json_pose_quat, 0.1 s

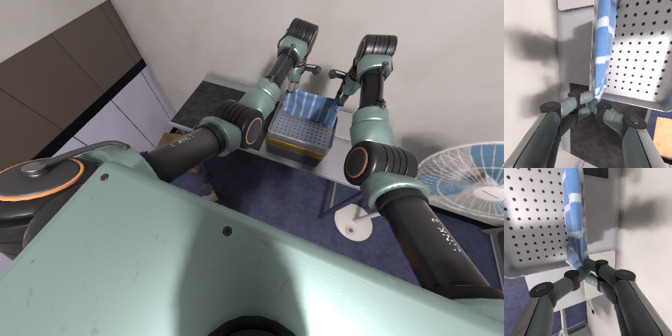R 754 -97 1102, 37 0 -93, 93 1 37, 0, tips 0 -8 144, 12 1 146, -12 2 146. L 754 98 1102, 38 0 -93, -93 0 -38, 0, tips 0 8 144, 12 0 145, -12 -2 145. Base. Camera 115 23 1573, 42 17 -89, 37 -93 0
{"right": {"position": [0.754, -0.097, 1.102], "rotation": [0.134, 0.692, 0.697, 0.132], "gripper": 0.000, "thumb": [0.000, -0.008, 0.144], "index": [0.012, 0.001, 0.146], "middle": [-0.012, 0.002, 0.146]}, "left": {"position": [0.754, 0.098, 1.102], "rotation": [0.137, -0.695, 0.693, -0.135], "gripper": 0.000, "thumb": [0.000, 0.008, 0.144], "index": [0.012, 0.000, 0.145], "middle": [-0.012, -0.002, 0.145]}, "base": [0.000, 0.000, 0.000]}

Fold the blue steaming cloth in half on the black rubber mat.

{"right": {"position": [0.766, -0.097, 1.134], "rotation": [0.146, 0.689, 0.695, 0.144], "thumb": [0.000, 0.016, 0.130], "index": [0.012, -0.020, 0.134], "middle": [-0.012, -0.017, 0.135]}, "left": {"position": [0.766, 0.098, 1.135], "rotation": [0.147, -0.693, 0.690, -0.148], "thumb": [0.000, -0.015, 0.130], "index": [0.012, 0.018, 0.134], "middle": [-0.012, 0.016, 0.135]}}
